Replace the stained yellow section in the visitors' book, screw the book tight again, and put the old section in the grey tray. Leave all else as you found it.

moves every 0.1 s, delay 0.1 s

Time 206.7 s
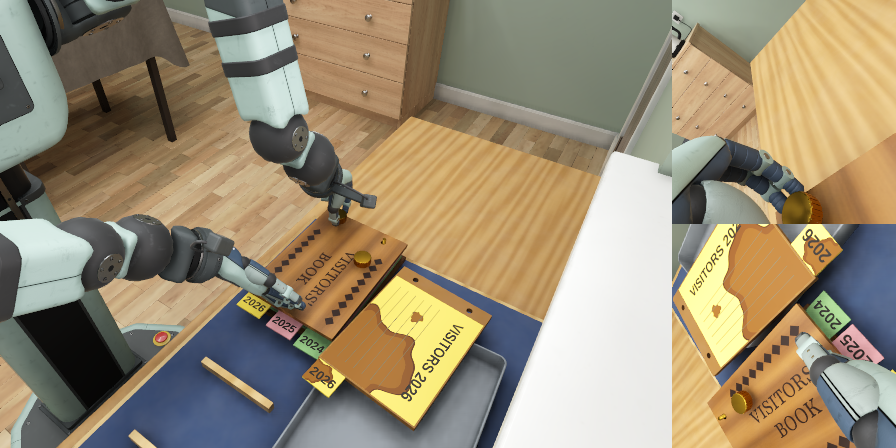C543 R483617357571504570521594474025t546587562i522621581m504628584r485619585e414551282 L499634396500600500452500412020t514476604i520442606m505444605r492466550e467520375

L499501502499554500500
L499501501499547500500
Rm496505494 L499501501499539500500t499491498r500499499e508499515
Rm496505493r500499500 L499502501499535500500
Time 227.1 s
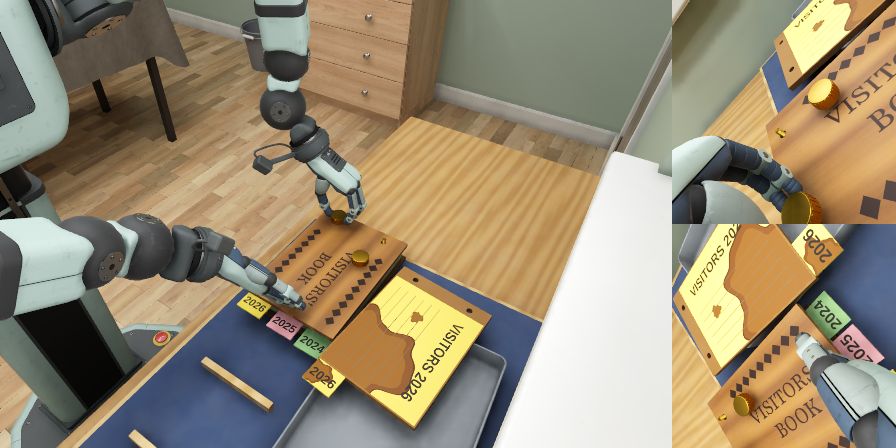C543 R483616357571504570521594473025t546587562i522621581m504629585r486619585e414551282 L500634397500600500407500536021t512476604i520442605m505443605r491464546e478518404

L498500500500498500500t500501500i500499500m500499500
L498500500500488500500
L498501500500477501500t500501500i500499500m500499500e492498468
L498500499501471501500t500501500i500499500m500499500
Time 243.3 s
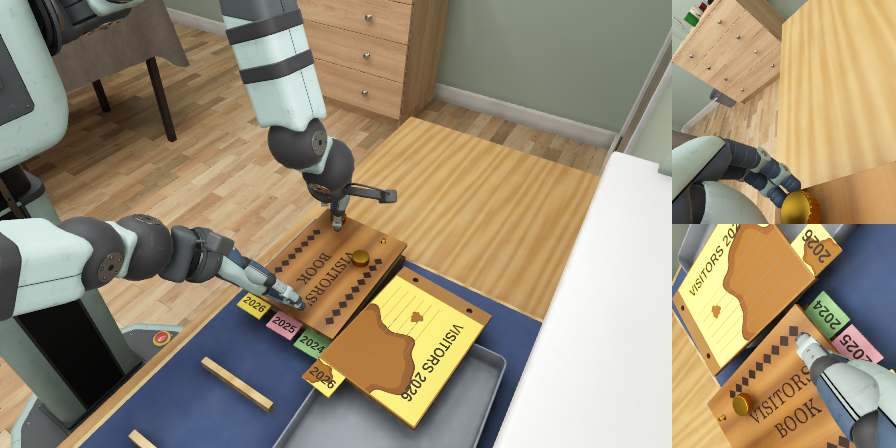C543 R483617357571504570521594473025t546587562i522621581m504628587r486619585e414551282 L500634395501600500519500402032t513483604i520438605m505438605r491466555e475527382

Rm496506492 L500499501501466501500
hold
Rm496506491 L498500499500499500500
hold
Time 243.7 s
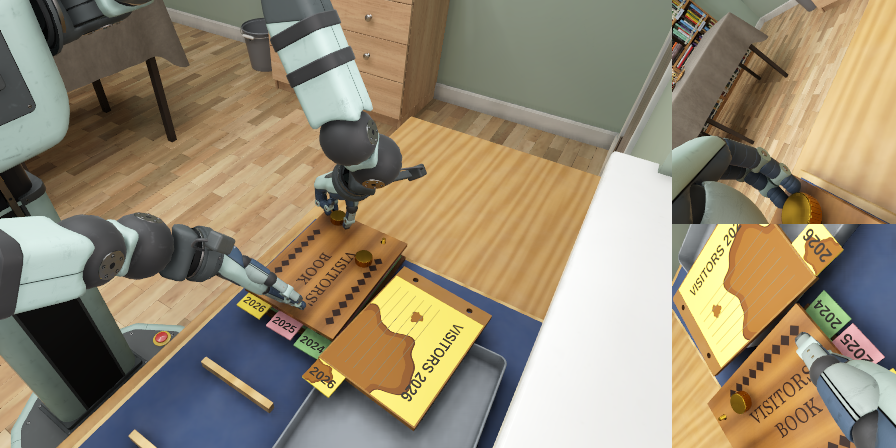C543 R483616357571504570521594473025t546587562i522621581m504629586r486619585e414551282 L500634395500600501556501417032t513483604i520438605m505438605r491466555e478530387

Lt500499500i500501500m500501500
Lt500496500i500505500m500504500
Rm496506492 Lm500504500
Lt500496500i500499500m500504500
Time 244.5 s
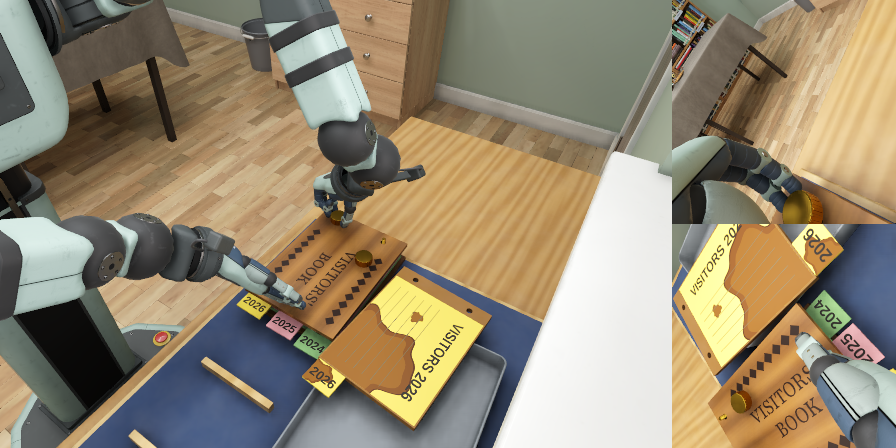C543 R483616357571504570521594473026t546587562i522621581m504629586r486618586e414551282 L500634395500600501555501416024t513477604i520439605m505442605r491466555e478530386

Rr500503496 L498500500499541500500
Rm496506492 L498499501499550499500t500493498r500500497
L499499501500549499500t500492498i500506499m500504499
L500499501500531500500t500490497i500508498r500500498
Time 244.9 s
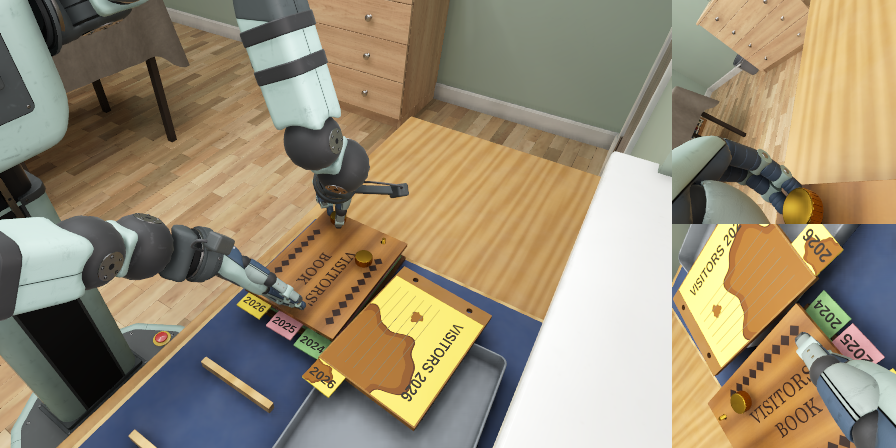C543 R483616357571504570521594474026t546587562i522621581m504629585r485619585e414551282 L499635395500600500500500400020t514476603i519441605m505445604r491466553e471524378

Rm496506491 L501499500500511500500t500489497i500509498m500504499r500500498
Lt500487496i499510497r500500498
Lt500485495i499511497m500504499r500500498
Rm496506492 Lt500489497i499508498m500502499
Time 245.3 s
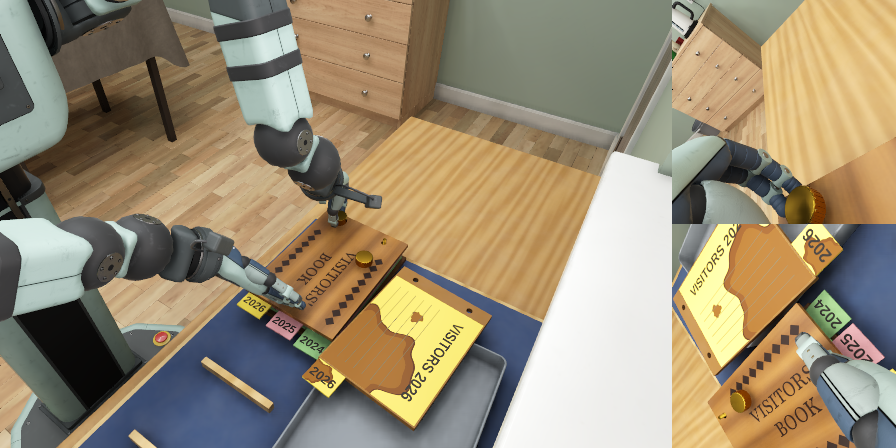C543 R483616357571504570521594473025t546587562i522621581m504629585r486619585e414551282 L499635395500600500481500402018t514475603i520441605m505447604r491466550e470523377

Lt500496499i500503500m500501500r500500501
Lt500501500i500499500m500499500
L501497500m500499500
L501494500t500501500i500499500m500499500
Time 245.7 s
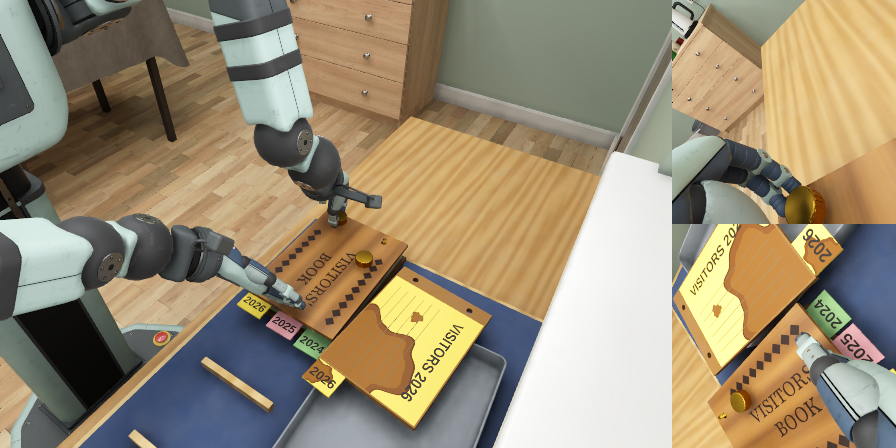C543 R483616357571504570521594474026t546587562i522621581m504629586r486619585e414551282 L499634395500600500481500402021t513476604i520439605m504445604r491466551e470523377

Rm496506491 L501488498500504499500t500501500i500499500m500499500
L502484495500512500500t500503500i500497500m500497500
L504488488500527500500t500507501i500495500m500492500r500500501
L507494482500540500500t500507501i500497500r500500503
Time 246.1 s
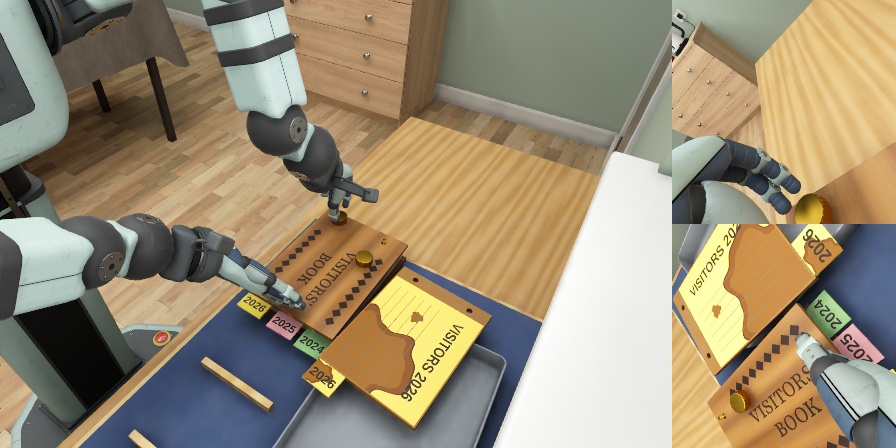C543 R483616357571504570521594473025t546587562i522621581m504629585r486619585e414551282 L500629393500600500461500408028t513479604i520436605m505441605r491466551e466518375

Rm495505493 L509497479500547500500t499506501i500499500r500500504
L509498478499549500500m501498500
L509498477499550500500
Rm496505493 L509498478499550500500r500500501
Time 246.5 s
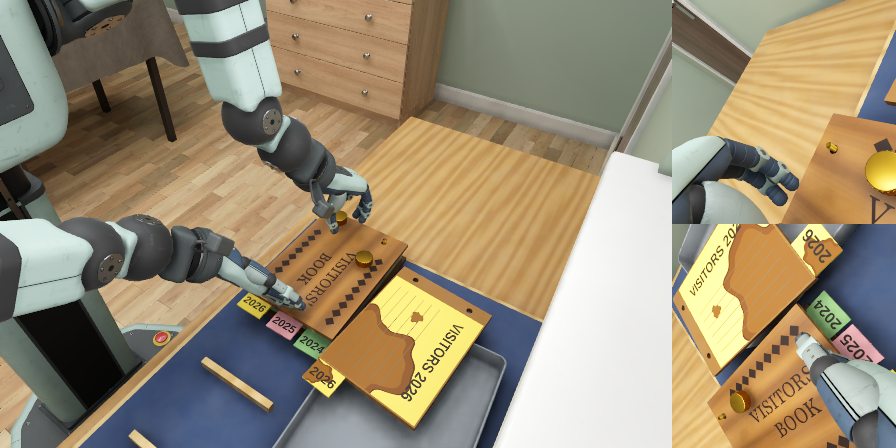C543 R483617357571504570521594474025t546587562i522621581m504628586r485619585e414551282 L504628383500600500410500456037t513485605i520435605m505436605r491466555e462515373

Rm496505494 L509498478499549500500
Rr500499500 L509498479499547500500
Rr500502497 L508498483499539499500
Rm496506492 L507498487499530499500
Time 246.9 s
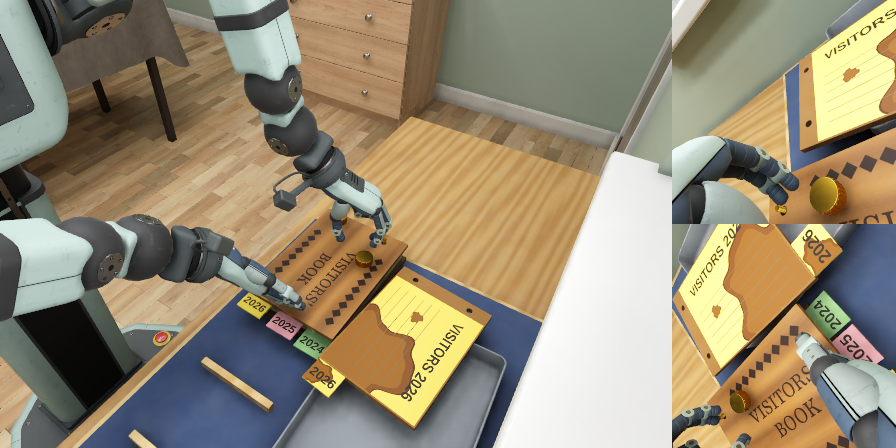C543 R483617357571504570521594473025t546587562i522621581m504629586r486618587e414551282 L508628374500600500402500521037t513485605i520435605m505436605r491466555e468512384

L503498492500517500500
L500499497500506500500
L499500499500501500500
L499500500
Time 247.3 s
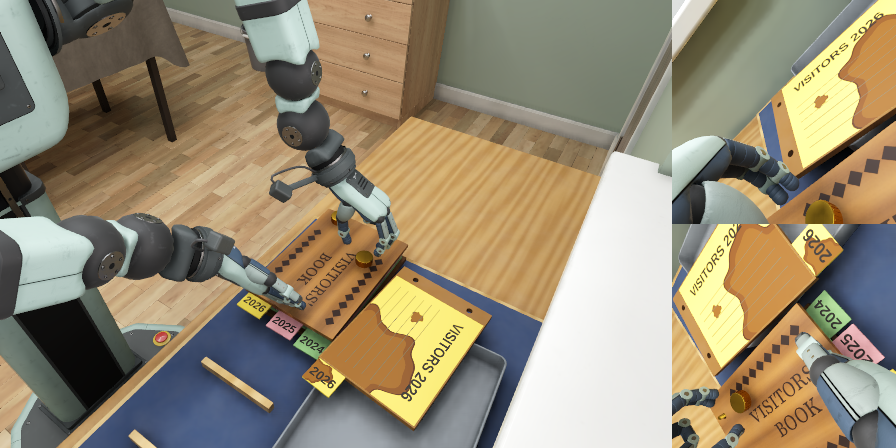C543 R483616357571504570521594473025t546587562i522621581m504629586r486619585e414551282 L509627372501600500407501536037t513485605i520435605m505436605r491466555e469512387

hold
L500504501
L501510501
L501514500
L500515500
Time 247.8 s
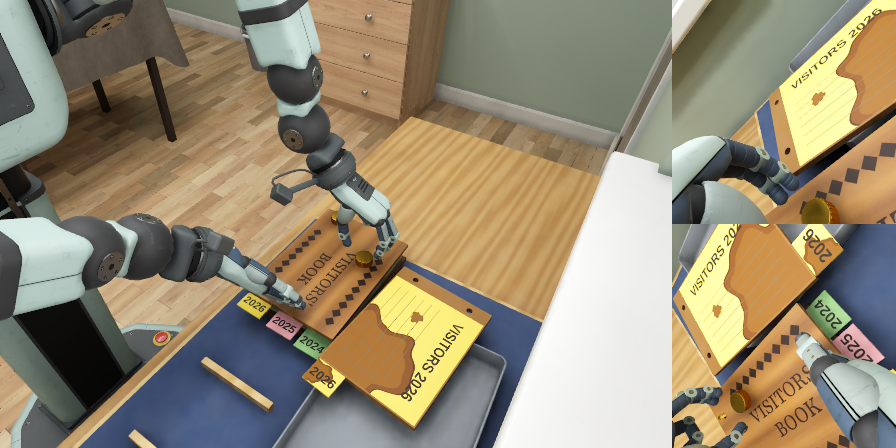C543 R483616357571504570521594473025t546587562i522621581m504629586r486619585e414551282 L510631372500600500407500536037t513485605i520435605m505436605r491466555e471515387

L500512500
Rm495506492 L499507501
L499503500
Rm495506491
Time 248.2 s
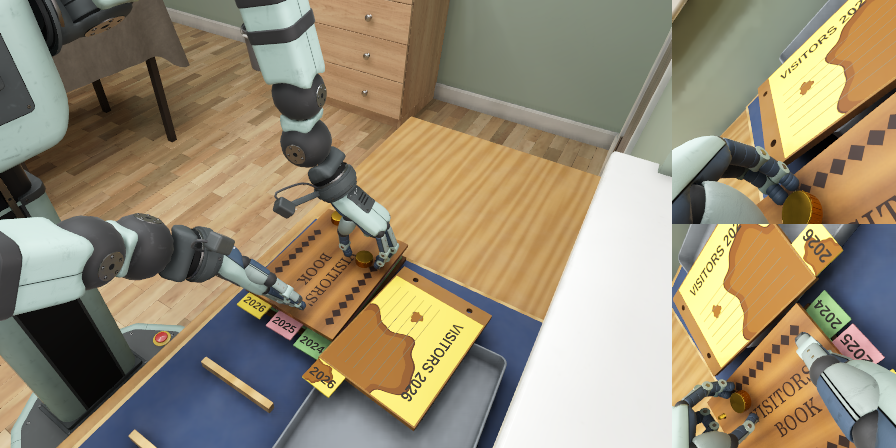C543 R483616357571504570521594473025t546587562i522621581m504629586r486619585e414551282 L510635373500600500407500536037t513485605i520435605m505436605r491466555e473518386

Rm495506490
Rm495505492
Lt500497500i500502500
Rm496506491 Lt500494500i500505500m500504501
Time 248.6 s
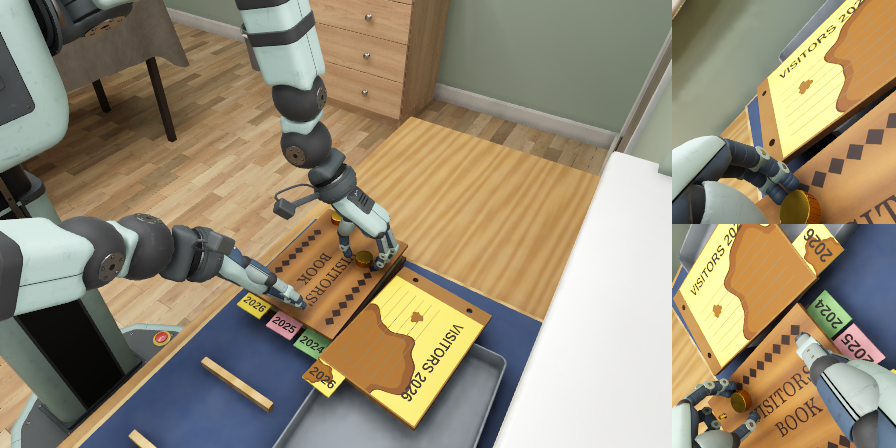C543 R483617357571504570521594473025t546587562i522621581m504629586r486619585e414551282 L510635372500600500407500536036t513485605i520436605m505436605r491466555e473519386

Rm496506491 Li500508500m500508501
Lt500494500i500505500m500505500
Rm496506490 L499499501500499500500t500495500i500506500m500505500
Rm496506489 Lt500497499i500502499m500502499
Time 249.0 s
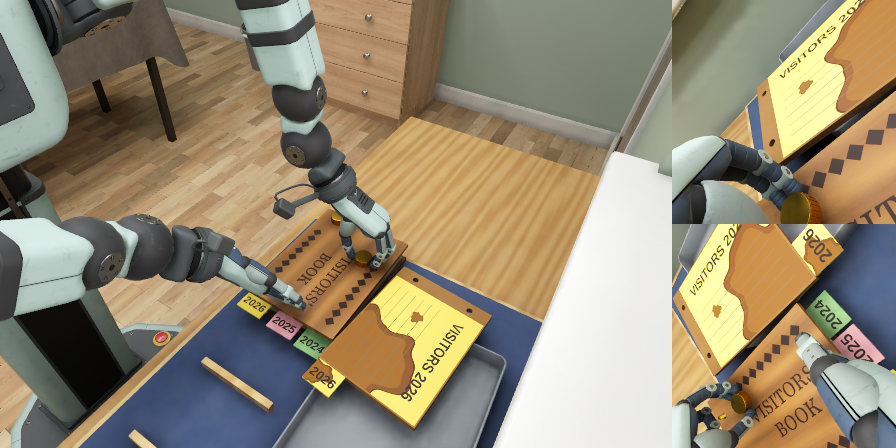C543 R483617357571504570521594473025t546587562i522621581m504629586r486619585e414551282 L510635373500600500406500535023t513478605i520442606m505442605r491466555e473518386

Rm496506490r500499500 Lt501492498i500505499m500505499r500500499
Rm496506489r500502497 L500498500500499500500t501485495i499507498m500507497r500500497
Rm496506489 L500495500500495500500t502483495i499508498m499507497
Rm496506489 L499494500500481500500i499509497m499507497r500500498
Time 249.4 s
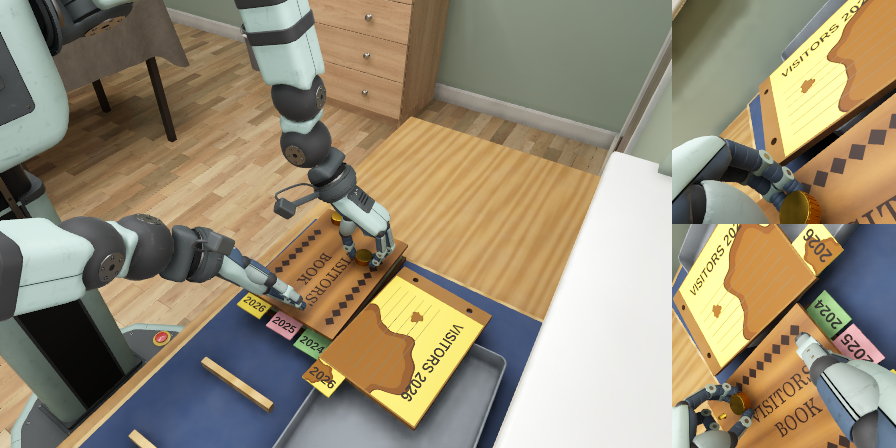C543 R483617357571504570521594473025t546587562i522621581m504629586r486618586e414551282 L510634373500600500405500532019t513476604i520443605m505445605r491466553e472518385

Rm496506488 L499495501501466500500t501490498i499507499m500505499r500500498
Rm495507486 L502495503501455500500t501489497i499507498r500500498
Rm495508485 L505494507501449500500t501487496i499508498r500500498
Rm496509483 L507494511501445500500t501485496i499509498m500506498r500500498
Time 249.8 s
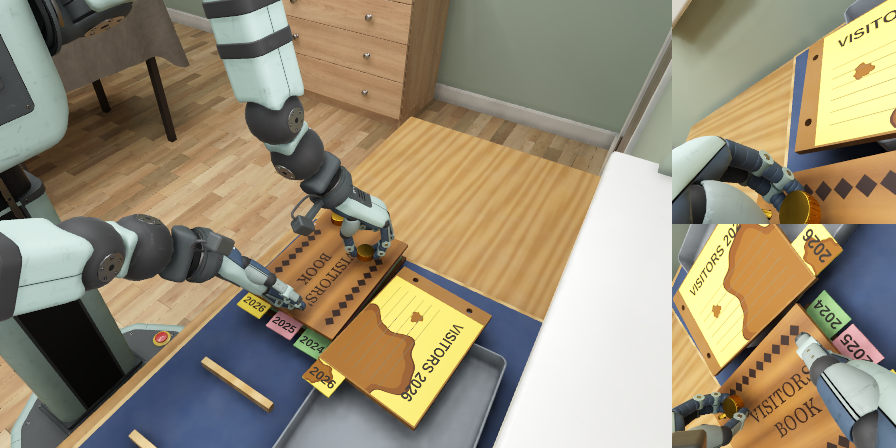C543 R483617357571504570521594474025t546587562i522621581m503629583r486619585e414551282 L511632374500600500404500472019t513476604i520444605m505445605r491466551e467519376

Rm496507489 L508496513501443499500t502484495r500499498
Rm496507491 L508498513501443499500m499507497r500499498
Rm496506493 L507499511501444500500i498509497r500499498
Rm496506493 L505500509501444500500
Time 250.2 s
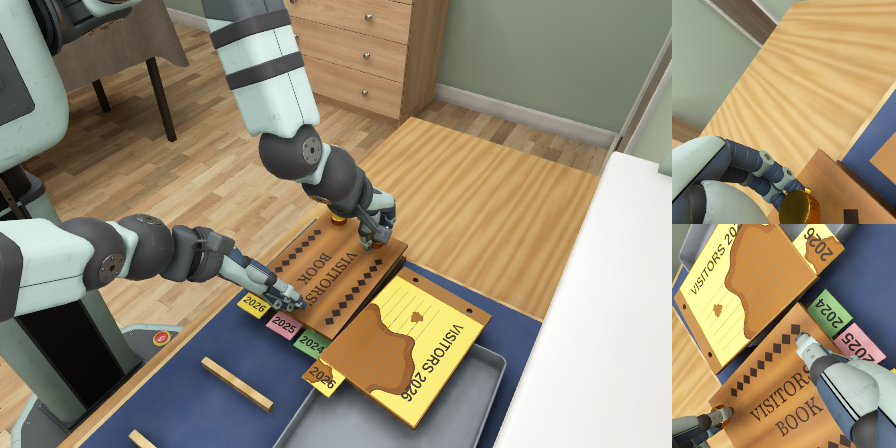C543 R483616357571504570521594474026t546587562i522621581m503629581r486619585e414551282 L515631379500600500457500410018t512476604i520444606m505445605r491465548e469526374

Rm496507493 L503501507500444500500
Rm496507493 L502500505500444500500
Rm496506493 L501500504500444500500
Rm496506493 L500501501500455500500
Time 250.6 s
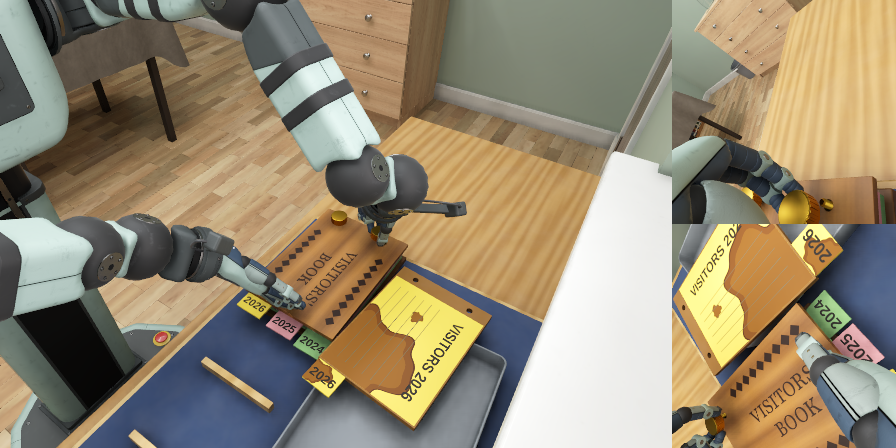C543 R483616357571504570521594473026t546587562i522621581m503629583r486619585e414551282 L516631382501600501538500407018t513476604i519444605m505446605r491465547e474542374

L500500500500477501500
Rm496506493 L499499499500494501500
hold
hold
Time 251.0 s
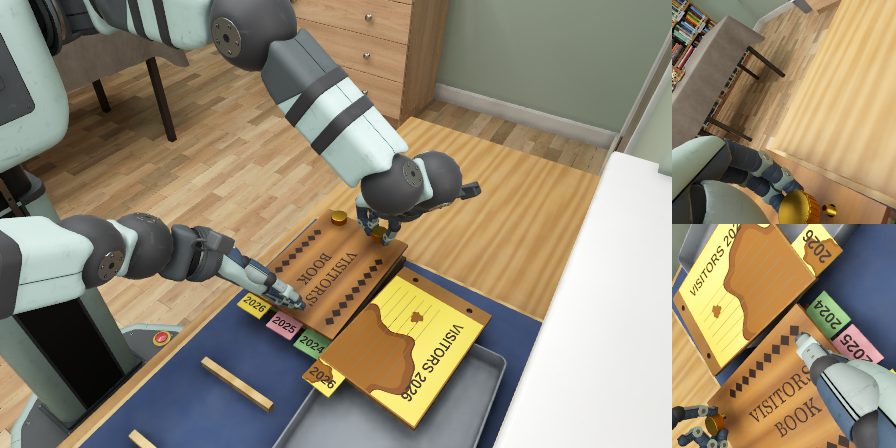C543 R483616357571504570521594473026t546587562i522621581m503630585r486619585e414550282 L516631381500600501556501417018t513476604i519444605m505446605r491465547e475548374

Rm497505493 L502501503
L506502504
Rr500499500 L505502504
Rm496505494r499502497 L504501502
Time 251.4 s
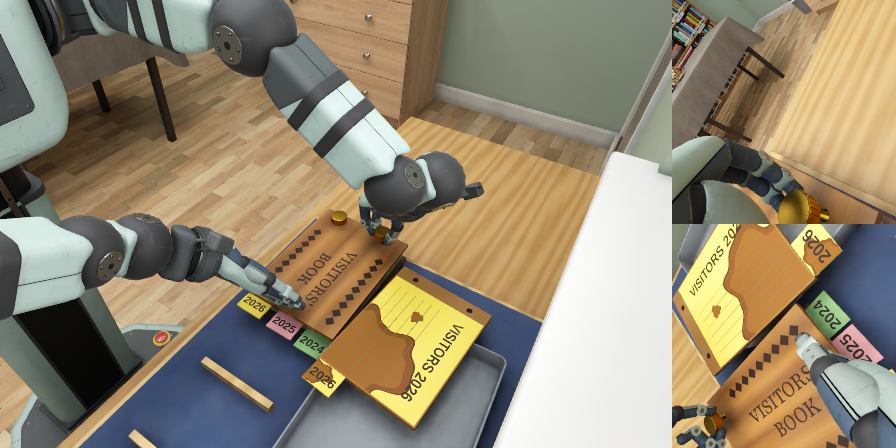C543 R483617357571504570521594473025t546587562i522621581m504629585r486619586e414551282 L518632382500600501556501417018t513476604i519444605m505446605r491465547e475550374

L501501501
Rm496505493 L500501501
Rr500503496
Rm496504495 L499500502
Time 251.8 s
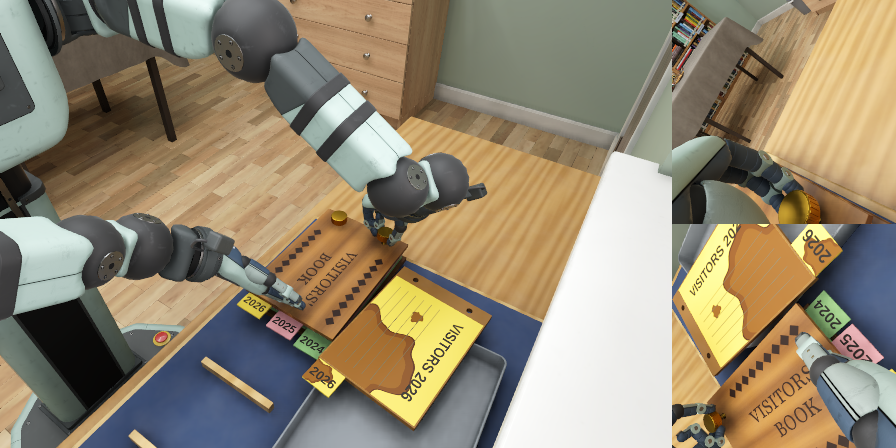C543 R483617357571504570521594473025t546587562i522621581m504629586r485619586e414551282 L519633383500600501556501417018t513476604i519444605m505446605r491465547e475552374

Rm496505492 L498500501
Rm496503496 L498500501
Rm496506492 L498500500
Rm496506492 L498501500
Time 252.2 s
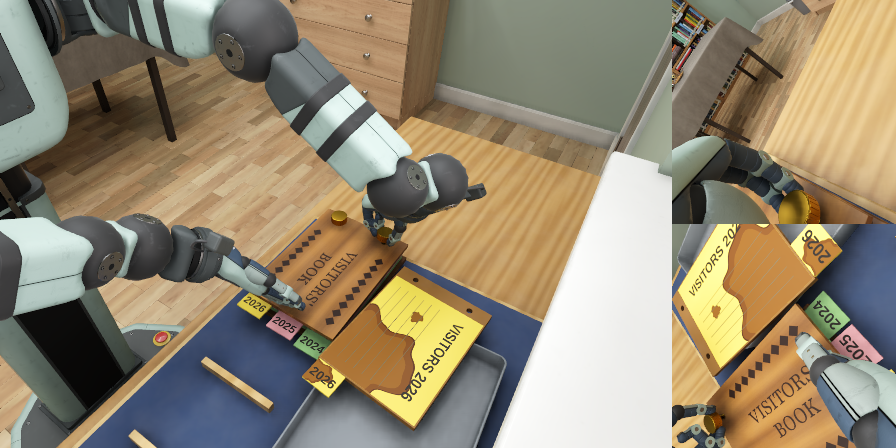C543 R483617357571504570521594473025t546587562i522621581m504629586r486619585e414551282 L518633383500600501556501417018t513476604i519444605m505446605r491465547e475551374

Rm496505492 L499501500t501485495i499510497m501506498r500499499
hold
Rm496504494 L499501500
Rm496506491
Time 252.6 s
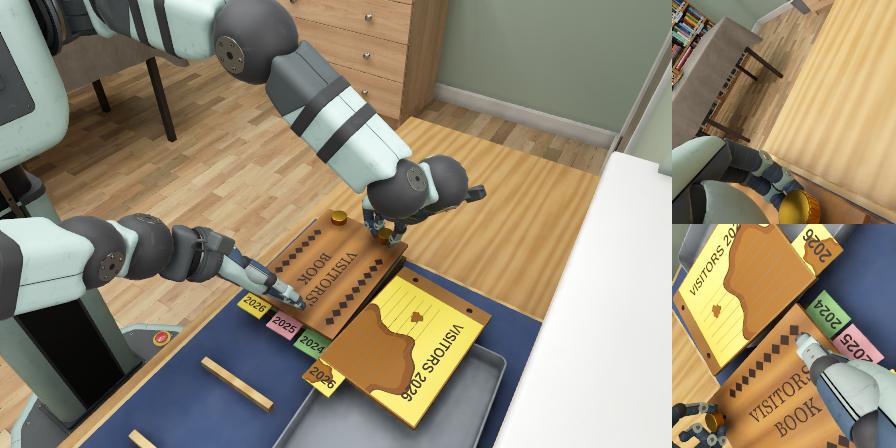C543 R483617357571504570521594473025t546587562i522621581m504628587r486619585e414551282 L519634382500600501556501417018t512476604i520444605m506445605r491464547e475552374

L499501501
Rm496506490 L498501501
Rm496506490 L498501501
Rm496506490
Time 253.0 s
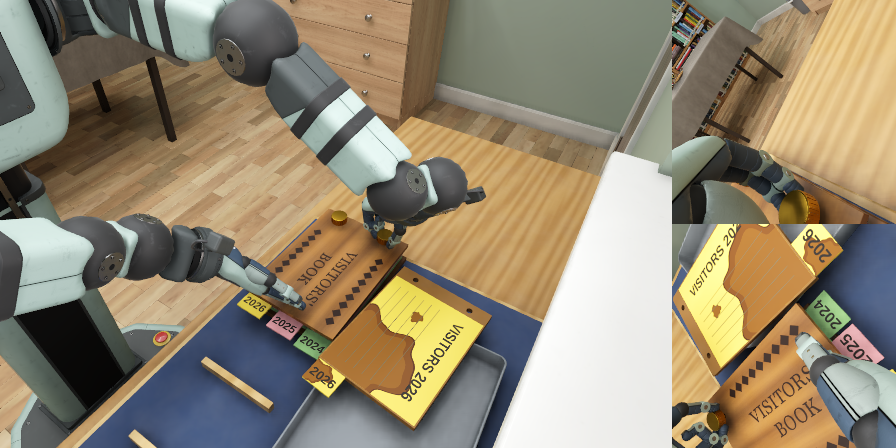C543 R483617357571504570521594473025t546587562i522621581m504629586r486619585e414551282 L518634383500600501556501417018t512476604i520444605m506446605r491464547e475553374

Rm496506489
Rm496506489
Rm496503493
Rm496506489 L499500500500504500500
Rm495505490 L498500500499511500500
Rm496505490 L498500501499528500500
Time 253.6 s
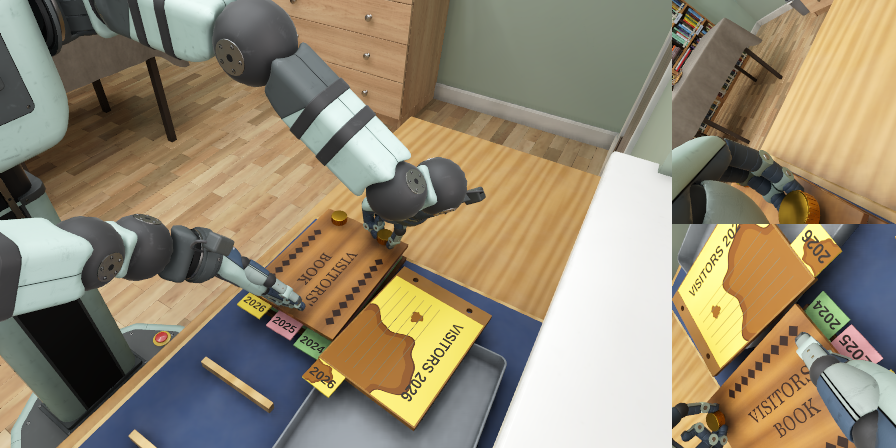C543 R483617357571504570521594473025t546587562i522621581m504628584r486619585e414551282 L518634383500600501552501415018t512476604i520444605m506446605r491464547e475551374

Rm496505491 L498500501499545500500
Rm496506492 L498500501500554499500e494458500
Rr500499500 L498500501499556499500
Rm496506494r500502497 L498501501499556500500
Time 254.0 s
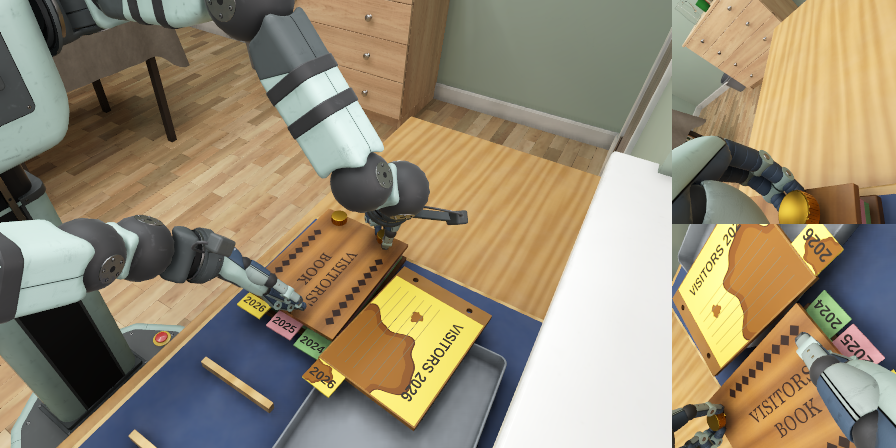C543 R483617357571504570521594474025t546587562i522621581m504628582r486619586e414551282 L518634383500600500479501402018t512476604i520444605m506446605r491464547e473534375

L498501501499555500500
Rm496506494 L498501501499555500500
Rm496506495 L498501501499555500500
L498501501499554500500
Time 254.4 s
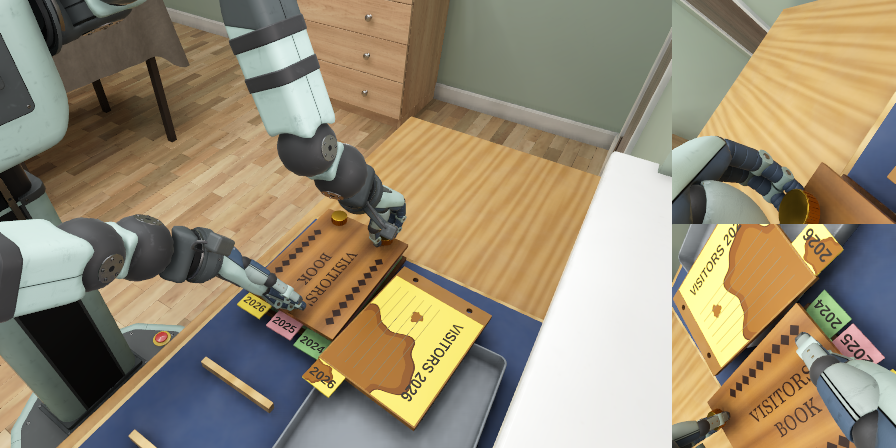C543 R483617357571504570521594474025t546587562i522621581m504629583r486619586e414551282 L518634384500600500420500440018t513475604i520443605m506446605r491464547e471523378

L499502501500553500500
Rm496505494 L499502500500550501500t502486496i498511497e511494529
L499502500499548501500
L499501500499536500500
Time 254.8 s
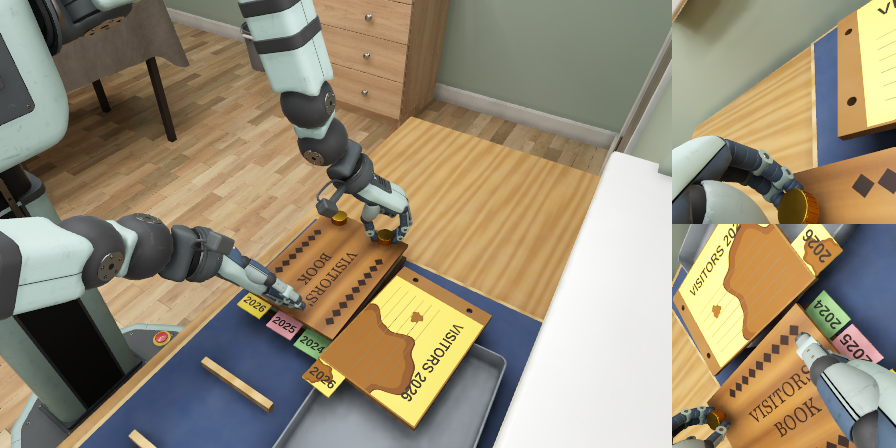C543 R483617357571504570521594473025t546587562i522621581m504629585r486619585e414551282 L519635384500600500401500512018t513475604i519443605m506445605r491464547e475519390

L499501500499518500500
L498501500500505501500
R498503499501500500500 L498501499
hold
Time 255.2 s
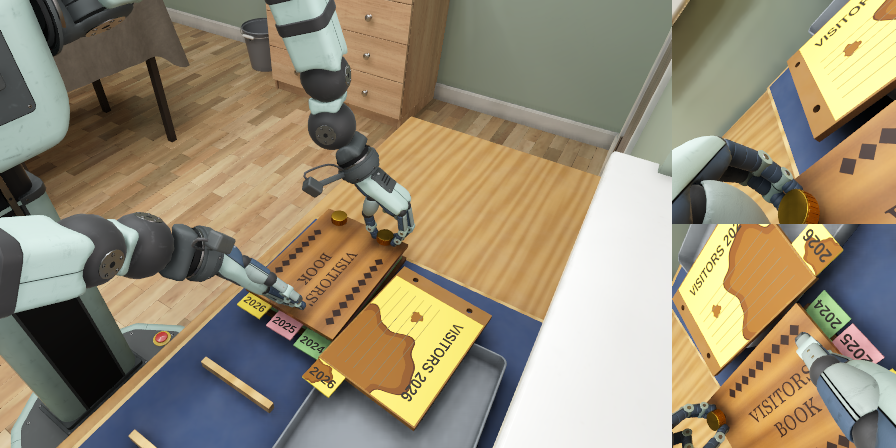C543 R483617357571504570521594473025t546587562i522621581m504629586r486619585e414551282 L519635384501600499407501536018t513475604i519443605m506445605r491464547e476520394

Rm496505493
L498501500t501493498i500506499m500503499
L498500500t501500500i500501500m500501500
L498499500501489501500t500501500i500499500m500499500
Rm496505494 L498500500501470501500
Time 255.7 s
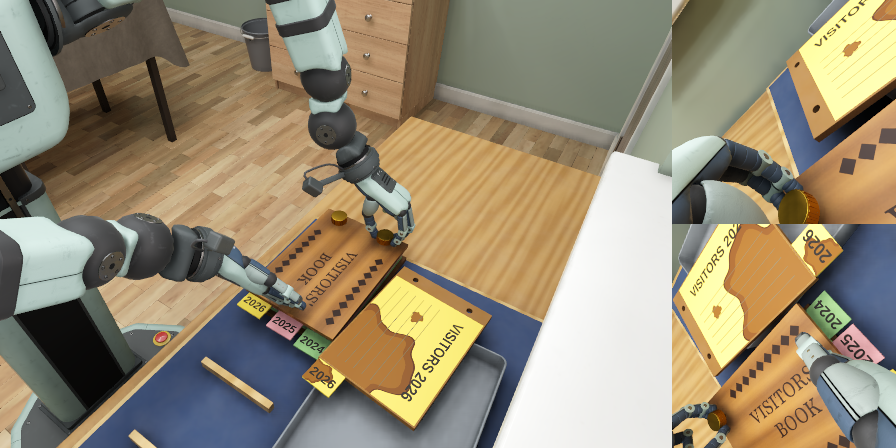C543 R483617357571504570521594473025t546587562i522621581m503629585r486619585e414551282 L519634384500600499406501534021t513477604i520442605m506444605r491464547e476519393

L498499499501457501500t500501500i499500500m500500499
L499498499501449500500i499499500m500500499
Rm497506492 L500498500502445500500t500504500i499496500m500498499
Rm497506492 L500498501502443499500
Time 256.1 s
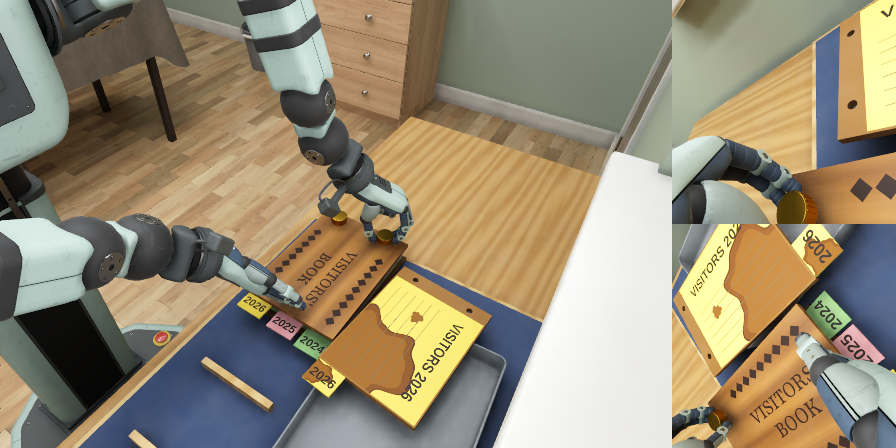C543 R483616357571504570521594474025t546587562i522621581m503629586r486619585e414551282 L518634383499600499407499463026t513478604i519439605m506440605r491464547e471521380

L500499500501442499500
Rr500499500 L500499499501442499500t500502500i501500500m500499500r500500501
Rr500502497 L501499499501443500500i501502500r500501504
L501499499501443500500t500502501r500501504
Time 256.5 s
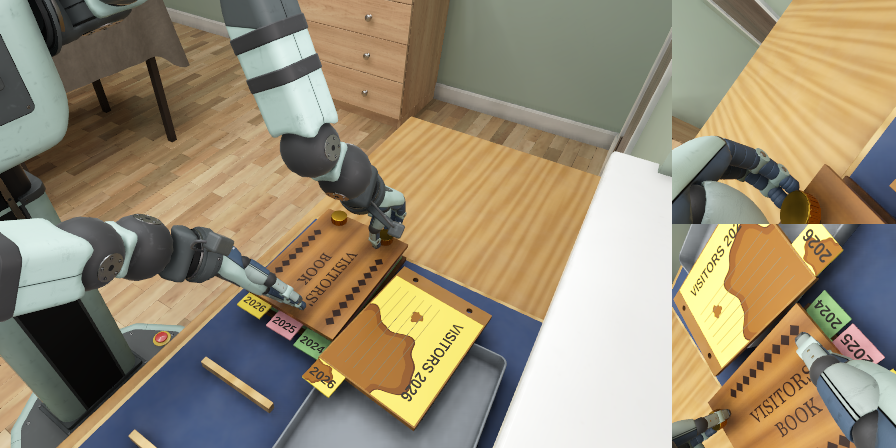C543 R483616357571504570521594474025t546587562i522621581m503629586r486618587e414551282 L518634383501600500457500410030t513481604i519437605m506439605r491464547e472531375

L500500500501442500500i501501500r500501504
L500500500501443501500t500501500r500501504
L500500500500448501500r500501504e503550498
Rm497506492 L500499498499468500500r500501503
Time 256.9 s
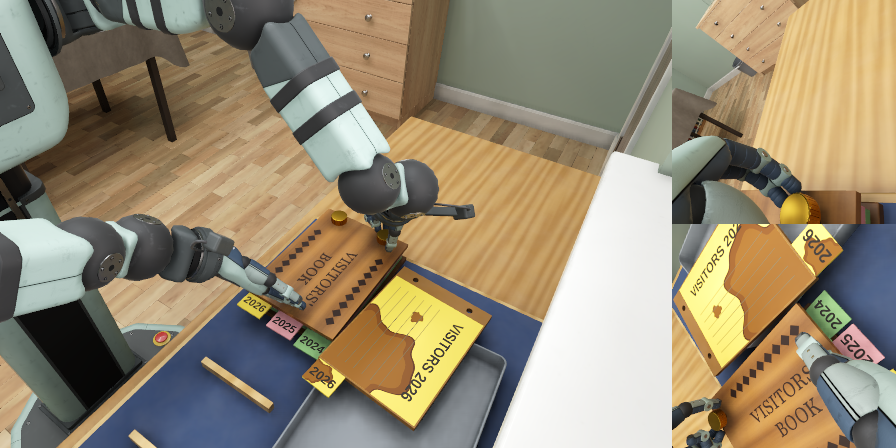C543 R483616357571504570521594474025t546587562i522621581m503629586r486619585e414551282 L519634383500600501547501412031t513483605i520439605m506439605r491466553e475550374

L499498499500488500500
Lr500500501
hold
hold
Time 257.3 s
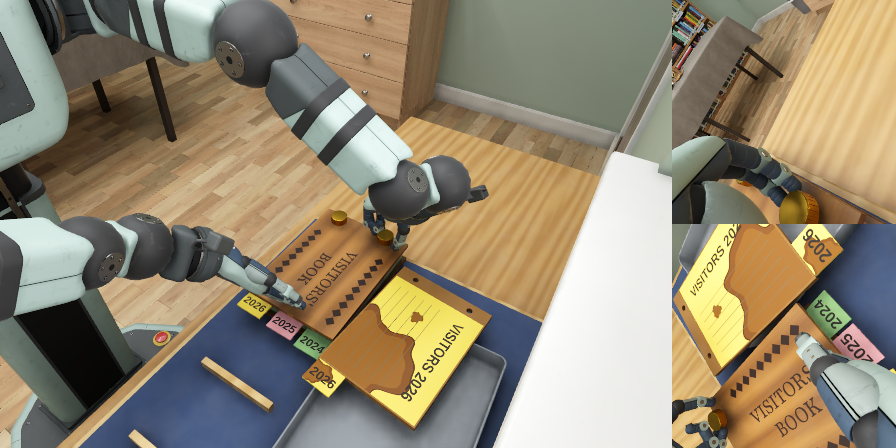C543 R483616357571504570521594474025t546587562i522621581m504629586r486619585e414551282 L519633382500600501556501417031t513483604i520439605m506439605r491466555e475553374

Rm497505492
hold
Rm497505491 L498500502
hold
